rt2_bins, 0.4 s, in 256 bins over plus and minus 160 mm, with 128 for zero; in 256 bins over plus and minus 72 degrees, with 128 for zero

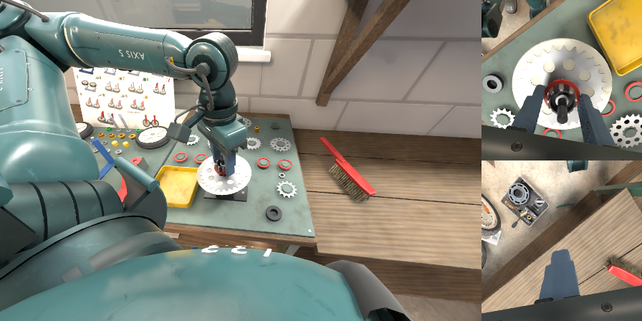R 361 -268 194, 0 0 -100, 0 100 0, 0. L 293 221 120, 0 1 -100, 32 95 0, 42. Base. Head 33 45. Camera 97 45 391, 59 39 -71, 55 -84 0

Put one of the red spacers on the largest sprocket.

0 128 128 128 128 128 128 255 128 128 120 128 128 128 181 128 128 128 128 128
